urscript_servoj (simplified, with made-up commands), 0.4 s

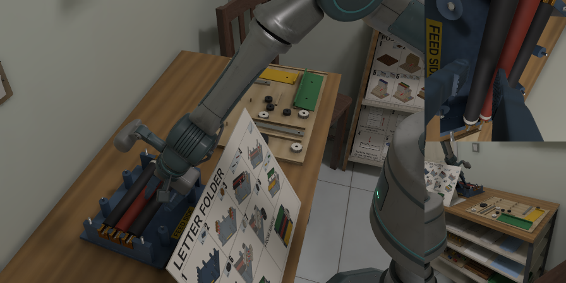R joints -29 50 95 120 -21 -4, 666 266 81, 49 -8 -87, 87 -3 49, 39. Torso joints 245. Base. Camera 273 839 816, 29 -70 -65, -93 -36 -3
servoj([-0.5068, 0.8732, 1.6534, 2.1003, -0.3613, -0.0697])
rq_move(145)
set_torso([0.245])
set_base([0.000, 0.000, 0.0000])

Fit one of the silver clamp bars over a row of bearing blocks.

servoj([-0.5194, 0.7906, 1.7024, 2.1720, -0.3871, -0.1348])
